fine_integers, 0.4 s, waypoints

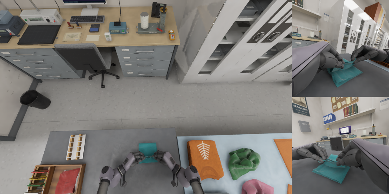R 159 -63 842, 15 81 -57, 90 12 41, 0, tips 14 44 125, 21 55 127, 5 54 126, -12 43 56, -28 40 51. L 154 20 840, 7 -85 -53, -89 18 -41, 0, tips 13 -44 125, 21 -53 126, 5 -57 126, -12 -43 56, -28 -40 51. Base. Camera 220 -2 1732, 41 -1 -91, -3 -100 0
15925,-6256,84236,-14362,-20331,-11800,0,1371,4353,12536,2105,5460,12651,500,5423,12554,-1173,4251,5626,-2767,3985,5116,15354,1966,84014,13056,-20190,11807,0,1342,-4446,12507,2091,-5295,12581,500,-5659,12566,-1177,-4279,5570,-2774,-4011,5052,0,0,0

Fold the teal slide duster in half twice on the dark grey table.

15065,-6223,83952,-14348,-20372,-11838,0,1794,6985,11493,2009,4068,12127,500,4399,12049,-1167,4267,5643,-2766,3988,5110,14516,1985,83728,13036,-20228,11845,0,1763,-6964,11521,1995,-4043,12015,500,-4584,12065,-1175,-4282,5562,-2773,-4014,5045,1,18,0
